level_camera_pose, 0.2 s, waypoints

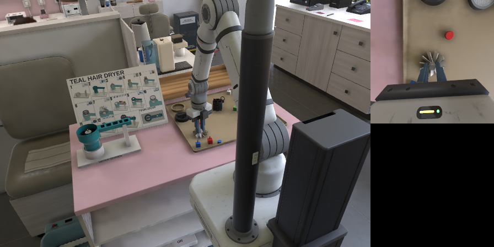R 21 741 1044, 0 100 -1, 80 0 60, 16. Base. Camera 771, -4 56 83, 100 6 0
R505685511500600499580500560016 B500500500

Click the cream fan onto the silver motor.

R505680511500600499580500560000
